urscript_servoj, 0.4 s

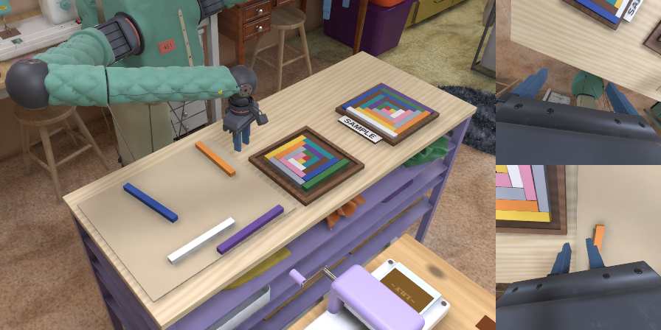R joints 122 52 -118 116 106 -80 53, 683 -248 89, 1 0 -100, 9 -100 0, 29. L joints 116 59 -86 114 113 -108 59, 630 303 290, 0 0 -100, 0 -100 0, 110. Torso joints 467. Camera 1384 -1062 983, -47 57 -67, 77 64 0
servoj([2.1363, 0.9126, -2.0526, 2.0330, 1.8546, -1.3993, 0.9300]) # right
rq_move(187) # right
servoj([2.0203, 1.0316, -1.4930, 1.9852, 1.9778, -1.8845, 1.0293]) # left
rq_move(0) # left
set_torso([0.467])

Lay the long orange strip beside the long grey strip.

servoj([2.1952, 1.0443, -2.0917, 2.1861, 1.8327, -1.4215, 1.2255]) # right
servoj([2.0190, 1.0308, -1.4939, 1.9836, 1.9763, -1.8843, 1.0280]) # left
